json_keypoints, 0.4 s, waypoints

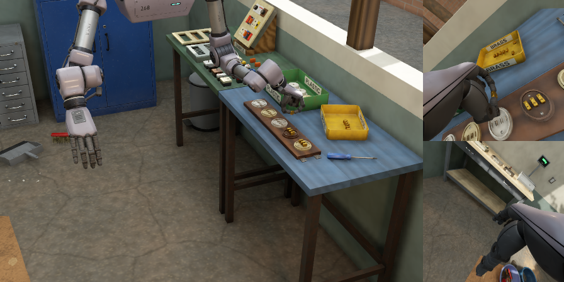R 591 -426 998, 0 0 -100, 100 0 0, 96, tips 15 -12 123, 26 105 124, 5 106 125, -16 106 122, -40 102 103. L 369 426 836, 0 0 -100, -3 -100 0, 3, tips 15 -34 108, 22 -59 111, 5 -44 64, -12 -41 57, -27 -39 52. Base. Camera 1955 -669 1820, -78 36 -50, 42 91 0
{"right": {"points": [591.3, -425.4, 1117.9, 533.3, -425.5, 997.9, 649.3, -425.5, 997.9], "thumb": [15.0, -12.1, 123.1], "index": [25.9, 105.4, 124.4], "middle": [5.0, 106.3, 125.3], "ring": [-16.1, 106.2, 121.7], "little": [-39.7, 102.0, 103.2]}, "left": {"points": [368.8, 426.2, 956.4, 368.2, 414.3, 836.5, 369.0, 437.5, 836.4], "thumb": [15.1, -33.6, 108.0], "index": [22.0, -59.4, 110.6], "middle": [5.0, -44.3, 63.5], "ring": [-11.6, -41.3, 56.6], "little": [-27.5, -38.9, 51.6]}, "base": [0.0, 0.0, 0.000]}

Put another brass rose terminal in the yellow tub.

{"right": {"points": [591.8, -424.6, 1118.0, 533.9, -424.8, 998.0, 649.9, -424.7, 998.0]}, "left": {"points": [434.4, 521.0, 958.9, 432.6, 510.8, 839.0, 436.4, 530.4, 838.9], "thumb": [19.0, -53.4, 96.4], "index": [20.0, -37.3, 93.6], "middle": [5.0, -44.2, 63.3], "ring": [-11.6, -42.3, 56.0], "little": [-27.5, -39.9, 50.7]}, "base": [0.1, 0.1, 0.000]}
